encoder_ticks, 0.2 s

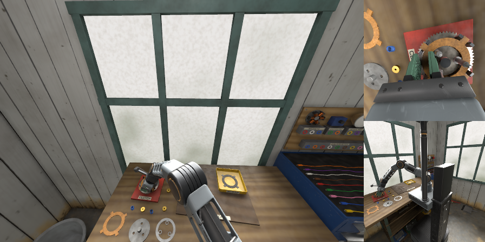R joints -37 54 80 44 33 96, 503 417 62, 5 50 -86, 100 -8 0, 20. Torso joints 574. Base. Camera 32 170 771, 89 3 -46, 4 -100 0
1631,2663,2957,2548,2419,3146,20,574,0,0,2048

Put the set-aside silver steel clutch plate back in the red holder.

1631,2643,2962,2532,2430,3165,20,574,0,0,2048
